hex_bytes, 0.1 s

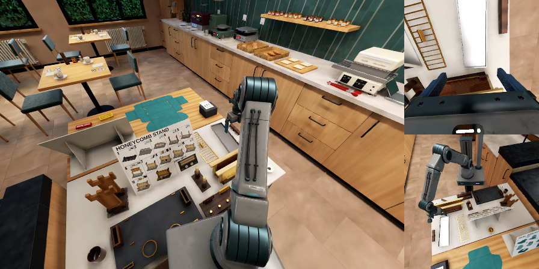R 201 635 685, 0 100 0, 91 0 42, 110. Base. Head -15 45. Camera 1624, 0 71 70, 100 0 0

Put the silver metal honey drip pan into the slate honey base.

8008008008008008000008AA7FF7E7800800
